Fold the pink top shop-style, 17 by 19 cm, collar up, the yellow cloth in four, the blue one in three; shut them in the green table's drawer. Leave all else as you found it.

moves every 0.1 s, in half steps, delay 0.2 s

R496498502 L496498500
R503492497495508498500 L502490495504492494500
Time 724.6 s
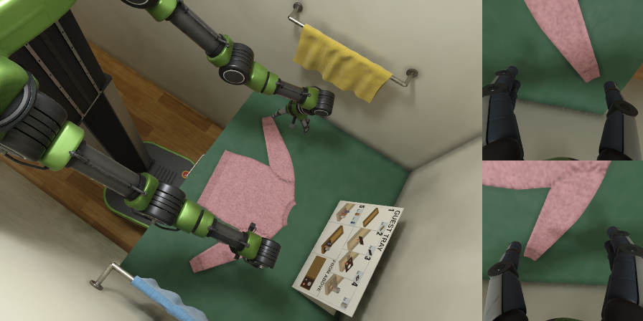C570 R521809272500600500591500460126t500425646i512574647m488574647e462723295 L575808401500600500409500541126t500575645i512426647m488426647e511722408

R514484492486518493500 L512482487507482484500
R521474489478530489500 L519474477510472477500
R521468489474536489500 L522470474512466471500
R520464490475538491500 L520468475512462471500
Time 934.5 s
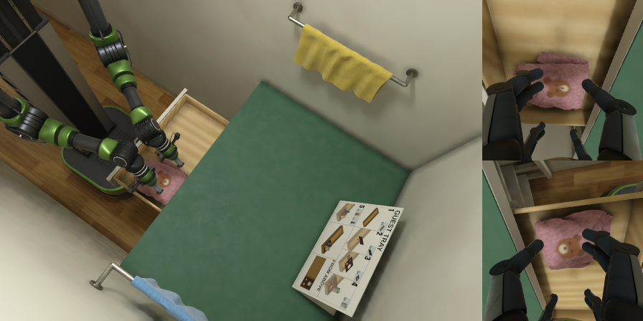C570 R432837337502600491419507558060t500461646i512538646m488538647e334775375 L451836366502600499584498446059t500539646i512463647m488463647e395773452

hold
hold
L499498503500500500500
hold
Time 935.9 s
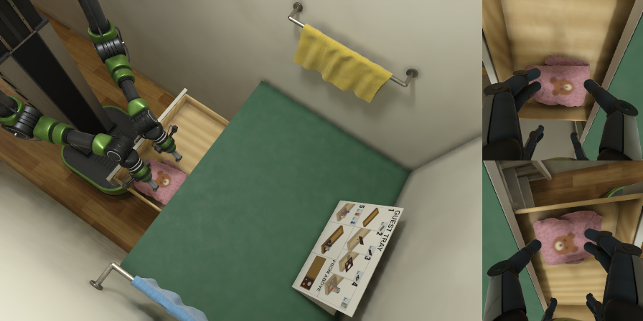C570 R429832338502599490418507557066t500458646i512541647m488541647e330775377 L449832370503600499584497446067t500542646i512459647m488459647e392774457

R483544505504498500500t500491500i500509500m500509500 L464542485t500509500i500491500m500491500
R484548504t500497500i500501500m500501500 L466544486500496500500t500503500i500498500m500498500
R487548505502498499500t500491500i500509500m500509500 L471546488t500509500i500491500m500491500
R489548505502498499500t500497500i500502500m500502500 L477548490t500503500i500498500m500498500
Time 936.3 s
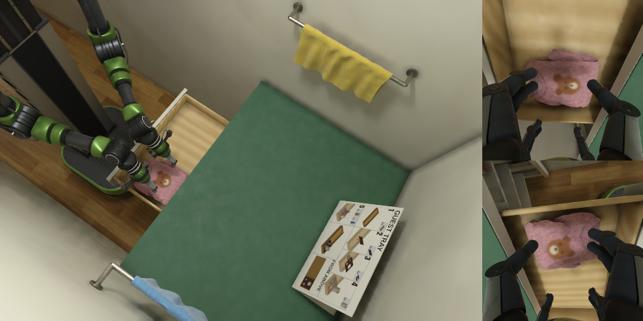C570 R426839339502600493418506556078t500452646i512547647m488547647e328775377 L443838367503600499585497447078t500548646i512453647m488453647e392774456

R493550503t500492500i500510500m500510500 L483550494497498499500t500508500i500491500m500491500
R494550502503498501500t500497500i500503500m500502500 L490550497t500503500i500498500m500497500
R499550503t500492500i500509500m500509500 L496552500500498500500t500508500i500491500m500491500
R499550503504498498500t500496500i500502500m500503500 L498554501500498500500t500503499i500497499m500497499
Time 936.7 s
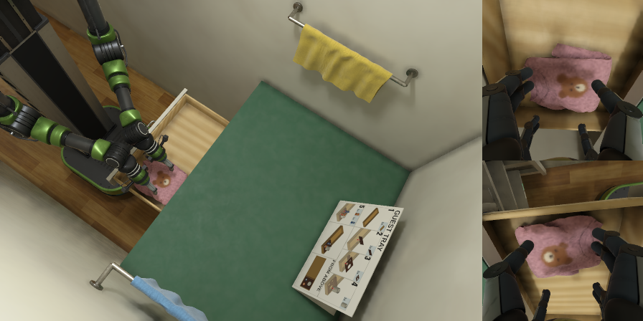C570 R424847340502600494417505556092t500445646i512553647m488553647e327775377 L439846365503600499586497448092t500555646i512447647m488447647e392774454

R500548500t500494500i500506500m500507500 L498554501t500506499i500493499m500494499
R498544501 L498550501t500503500
R498536501502500499500 L498540501i500497500
R498530501m500501499 L499534503
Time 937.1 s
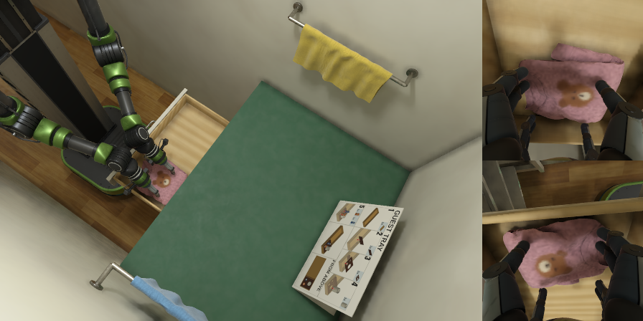C570 R424856340502600496417504555105t500438646i512559647m488560647e329775377 L438855365503600499586497449104t500562645i512440647m488440647e393773451

R498522501 L499524503
R498516501 L499516503
L499510503
Rt500501499
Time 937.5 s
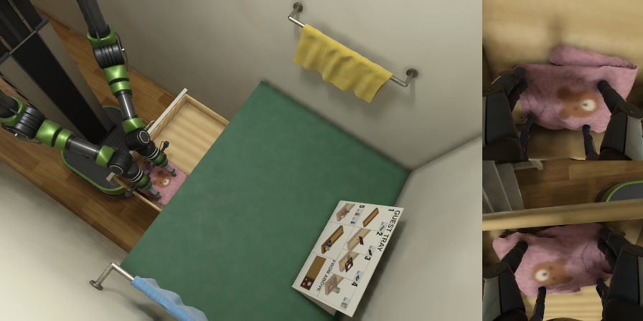C570 R424862340503600497417504555110t500435646i512562647m488563647e331775376 L438861365503600499586497449110t500564646i512437647m488438646e393772449

L498502501
hold
hold
R501500502 Lt500499500
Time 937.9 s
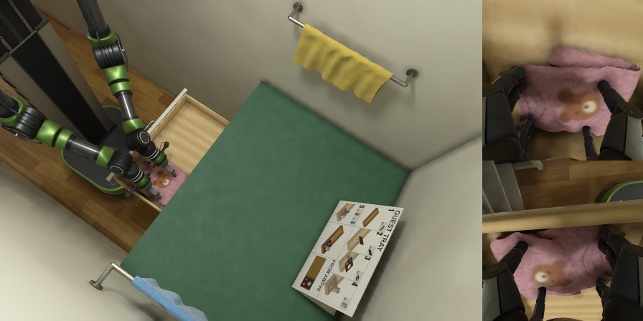C570 R424863340503600497417504555110t500436645i512562647m488563646e331775376 L438862365503600498586496449110t500565646i512437647m488437646e394772449

hold
hold
hold
Rt500501501 Lt500499500
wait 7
R503500501 L506500500500502500500
R506502500500502500500 L510500498500504500500
R511502500500504500500t500500501 L516500498500504500500
R513500499500506500500 L518500497500504500500
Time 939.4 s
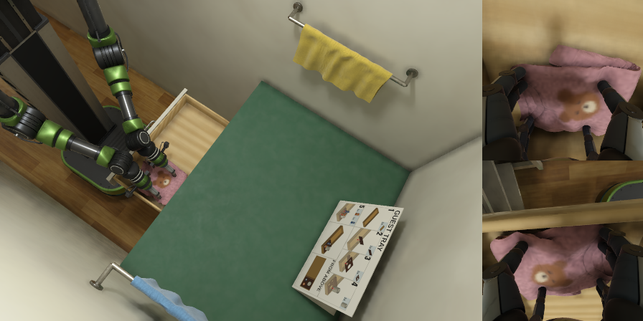C570 R424863340503600497417504555110t500436646i512562647m488563646e332775376 L438863365503600498586496449110t500564645i512437647m488437646e394772449

R513500499500506500500t500499500 L518500497500506500500
R513500499500506500500 L518500497500506500500
R513500499 L516500498500506500500
R513500499500504500500 L516500498t500501500
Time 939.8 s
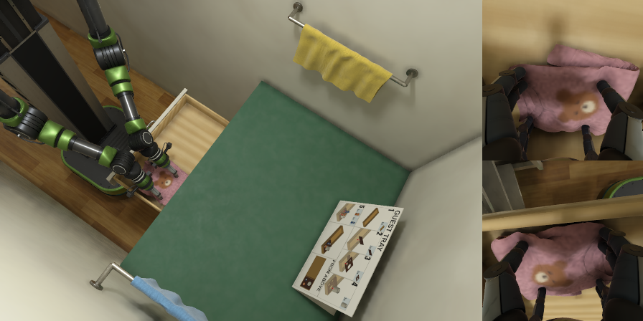C570 R426863339503600497418505557110t500436646i512562647m488563646e334775375 L441863364504600498585496447109t500563645i512437647m488437646e395772447

R509500501 L512500497
Rt500500499 L506500498500502500500
L502500499
hold
